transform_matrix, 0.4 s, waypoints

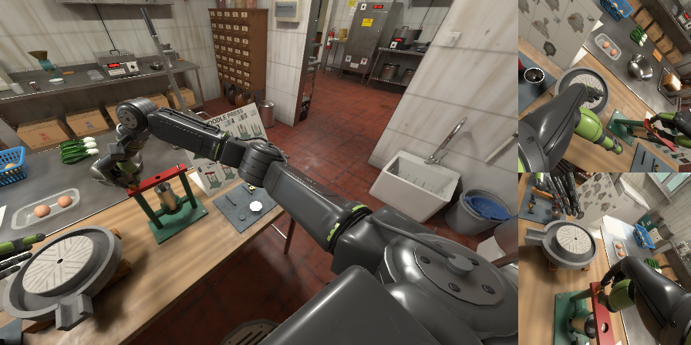R 584 88 236, -1 0 -100, 42 91 0, 4, tips 15 33 122, 17 61 123, 7 44 72, -10 40 63, -21 39 57. L 470 259 269, 44 -77 -46, -57 -64 51, 96, tips 15 12 123, 21 -106 124, 4 -106 125, -13 -107 122, -28 -104 102. Base. Camera 94 -41 607, 62 -39 -68, -53 -85 0
right matrix: -0.909 0.416 -0.010 0.584 0.416 0.909 -0.001 0.088 0.008 -0.005 -1.000 0.236; gripper: 0.004; thumb: 0.015 0.033 0.122; index: 0.017 0.061 0.123; middle: 0.007 0.044 0.072; ring: -0.010 0.040 0.063; little: -0.021 0.039 0.057
left matrix: 0.690 -0.574 0.441 0.470 -0.038 -0.638 -0.769 0.259 0.723 0.514 -0.462 0.269; gripper: 0.096; thumb: 0.015 0.012 0.123; index: 0.021 -0.106 0.124; middle: 0.004 -0.106 0.125; ring: -0.013 -0.107 0.122; little: -0.028 -0.104 0.102
base: 0.000 0.000 0.000

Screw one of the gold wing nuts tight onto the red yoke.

right matrix: -0.591 0.806 -0.010 0.584 0.807 0.591 0.002 0.088 0.007 -0.007 -1.000 0.235; gripper: 0.000; thumb: 0.017 0.037 0.122; index: 0.017 0.057 0.123; middle: 0.007 0.044 0.067; ring: -0.010 0.040 0.059; little: -0.020 0.039 0.055
left matrix: 0.690 -0.574 0.441 0.470 -0.039 -0.638 -0.769 0.259 0.723 0.514 -0.462 0.269
